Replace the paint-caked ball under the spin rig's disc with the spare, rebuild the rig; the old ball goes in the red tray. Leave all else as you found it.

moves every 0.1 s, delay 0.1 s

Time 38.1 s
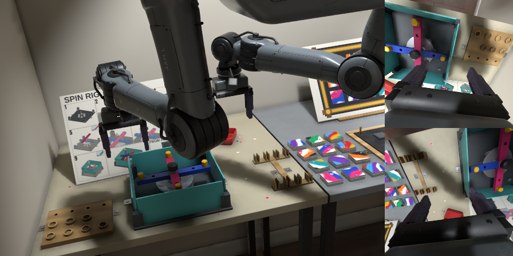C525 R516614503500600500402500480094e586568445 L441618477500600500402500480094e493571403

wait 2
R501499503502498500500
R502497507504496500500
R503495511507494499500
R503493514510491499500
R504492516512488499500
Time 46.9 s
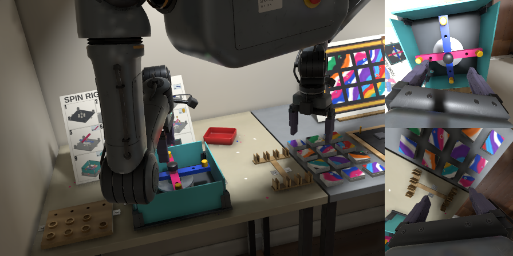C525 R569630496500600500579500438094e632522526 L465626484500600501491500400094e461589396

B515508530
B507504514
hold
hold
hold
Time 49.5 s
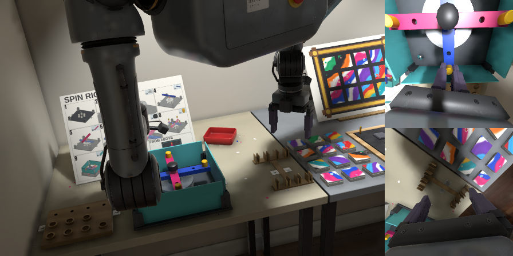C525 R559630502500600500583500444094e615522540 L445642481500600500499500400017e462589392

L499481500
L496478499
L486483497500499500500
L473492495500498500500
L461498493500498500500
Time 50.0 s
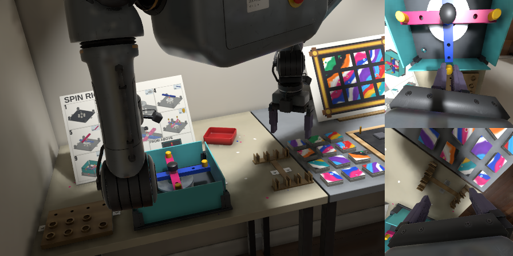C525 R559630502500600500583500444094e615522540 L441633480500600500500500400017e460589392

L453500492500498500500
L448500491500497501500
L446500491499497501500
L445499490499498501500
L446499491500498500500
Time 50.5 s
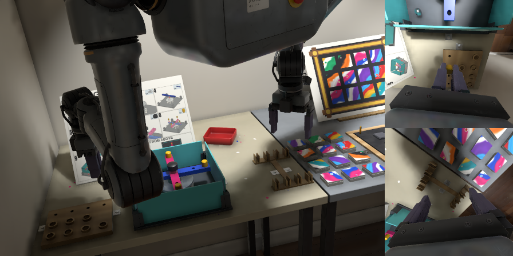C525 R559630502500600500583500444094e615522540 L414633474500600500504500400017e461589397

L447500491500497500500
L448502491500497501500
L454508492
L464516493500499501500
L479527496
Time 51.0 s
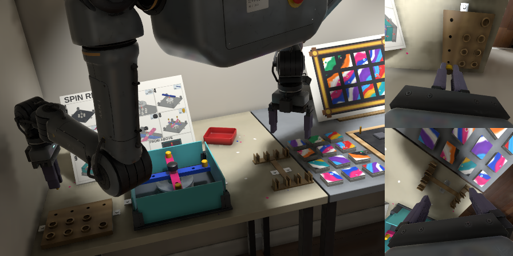C525 R559630502500600500583500444094e615522540 L387635468501600500508500400017e454589407

L490535499500499501500
L497532500
L499523500
L500511500
hold
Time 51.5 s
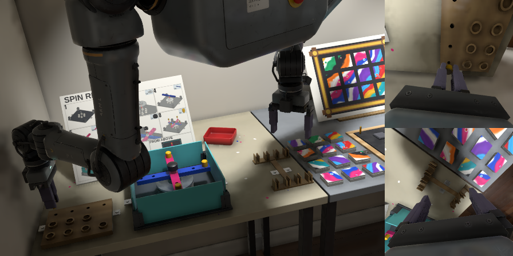C525 R559630502500600500583500444094e615522540 L383650467500600500509500400017e453589411

L501500500
hold
L500501500
L500502500
L499504500
L499505500
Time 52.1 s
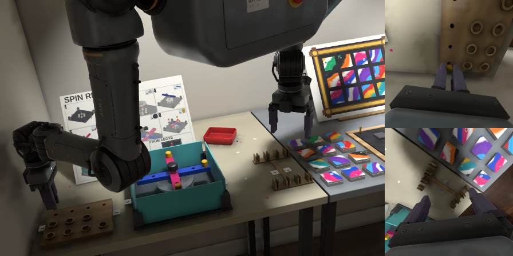C525 R559630502500600500583500444094e615522540 L383651467500600500509500400017e453589411

L499506500
L500505500
L500505500
L500506500
L500505500
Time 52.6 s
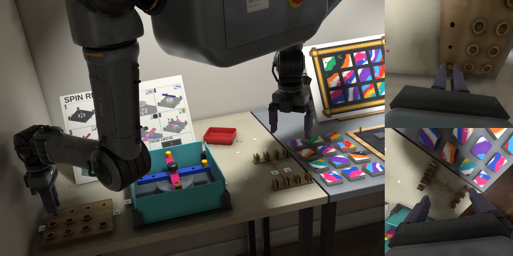C525 R559630502500600500583500444094e615522540 L382654467500600500509500400017e453589411

L500505501
L500505500
L500505500
L500505500500500500514
L500503500
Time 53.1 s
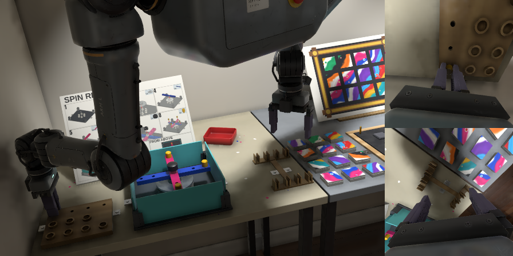C525 R559630502500600500583500444094e615522540 L382657467500600500509500400017e453589412

hold
hold
L500500500
hold
hold
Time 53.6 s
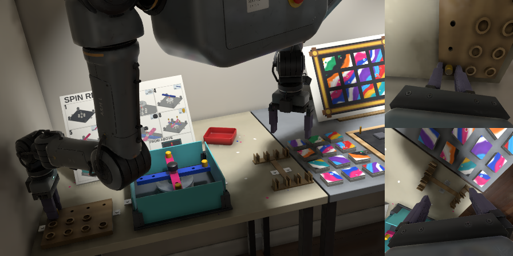C525 R559630502500600500583500444094e615522540 L382657467500600500509500400031e453589412

hold
L500489500
L500478500
L500468500
L502462501500501499500
L510464505500505499500
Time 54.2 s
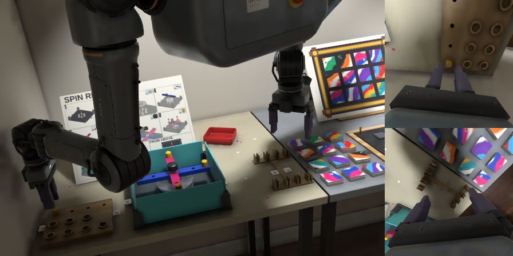C525 R559630502500600500583500444094e615522540 L383646467500600500509500400031e453589410

L521471509500509500500
L534484515499514500500
L543494520499518500500
L548499522500521499500
L549500523500521499500
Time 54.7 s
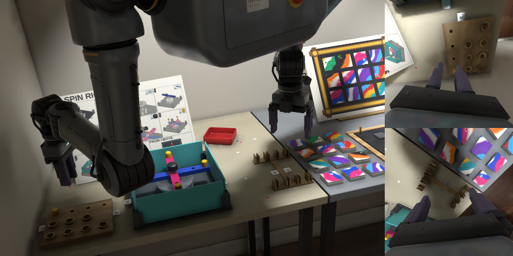C525 R559630502500600500583500444094e615522540 L399636475500600500484500401031e456589406

L550500523500521500500
L549500523500521500500
L549500523500521499500
L549500524501521499500
L549500524501522499500
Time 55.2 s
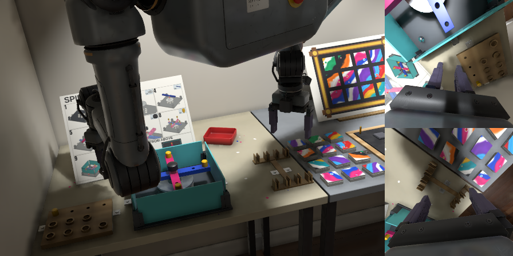C525 R559630502500600500583500444094e615522540 L426636489500600499446499416031e460590406

L549500523500522500500
L549499523500521500500
L548500522500520499500
L546500521500520499500
L541500519500518500500
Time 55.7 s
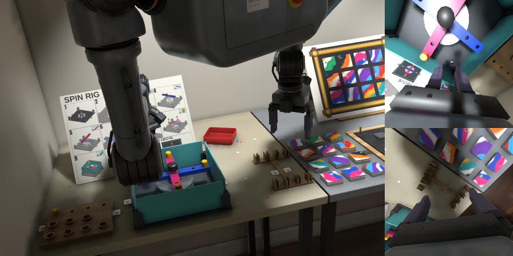C525 R559630502500600500583500444094e615522540 L452636503500600500417500444031e462589412

L531499515500513500500
L521500509500509499500
L510500504
hold
hold
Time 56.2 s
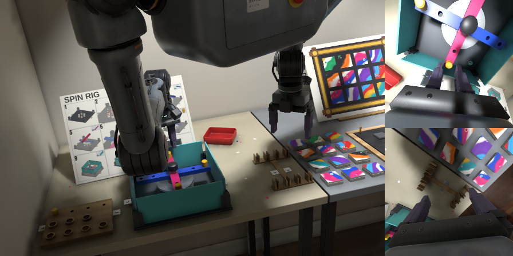C525 R559630502500600500583500444094e615522540 L464636509500600499408500460031e464588419

L500508500
L500515500
L500516499501501500500
L500513499
L500508500500500500500
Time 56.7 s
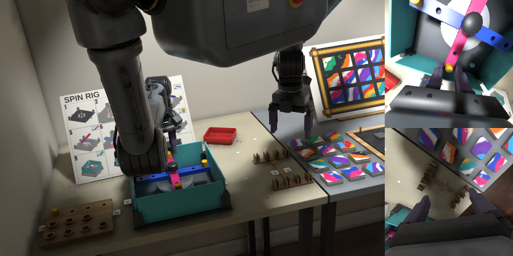C525 R559630502500600500583500444094e615522540 L464641509500600500408500461031e463588418

L500503501
hold
hold
L500500500500500500470
L500500500
hold
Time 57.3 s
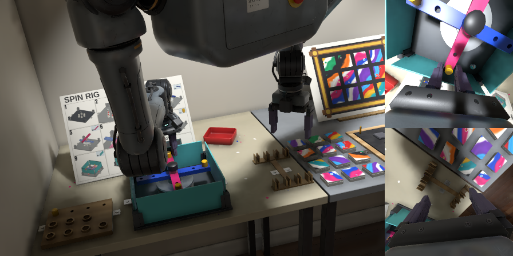C525 R559630502500600500583500444094e615522540 L464643509500600500408500461031e463588418

hold
hold
hold
L500497500
L500491500
L500484500
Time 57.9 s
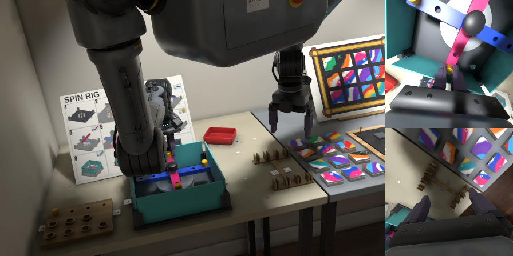C525 R559630502500600500583500444094e615522540 L464642509500600500408500461017e463588418

L499479499
L494480497500498500500
L485487493500496500500
L474495487499493500500
L464499482499491500500
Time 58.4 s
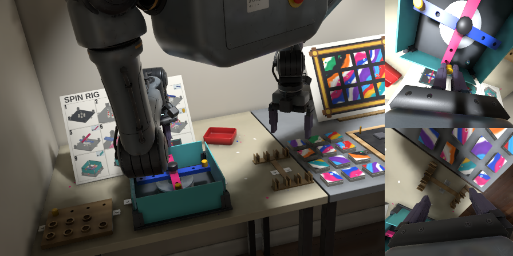C525 R559630502500600500583500444094e615522540 L461633507500600500409500458017e464588417

L458500478500489500500
L455500477500488501500e500502482
L454500476500488501500e500501485
L454500477500488500500
L454500477500488500500
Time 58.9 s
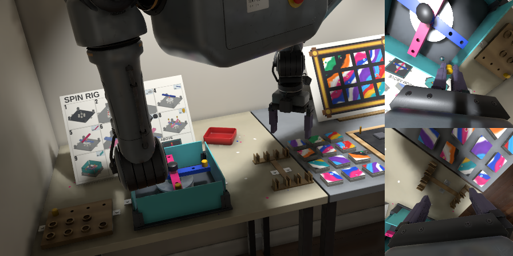C525 R559630502500600500583500444094e615522540 L439633495500600500420500440017e464589408

L454500477500488501500
L453500477499488501500
L453500476499487500500
L454500477500487500500
L455501478500488501500
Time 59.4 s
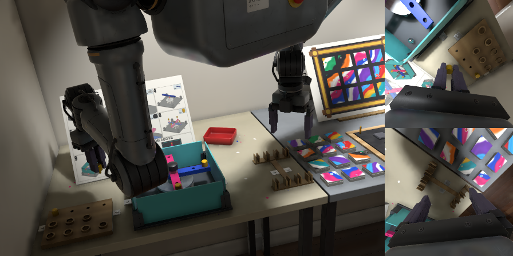C525 R559630502500600500583500444094e615522540 L414633480501600500436500423017e463590405

L459505480500490501500
L467514483500492501500
L479524489500494500500
L489533494
L496532498500499501500
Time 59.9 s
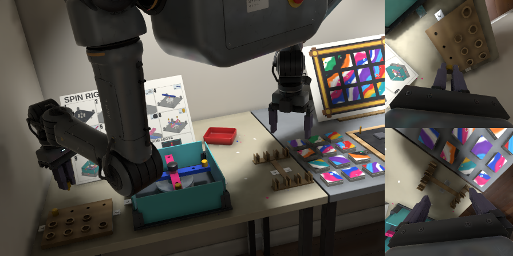C525 R559630502500600500583500444094e615522540 L395639470501600500451501413017e460589407

L499525499
L500515500
hold
hold
L501500500
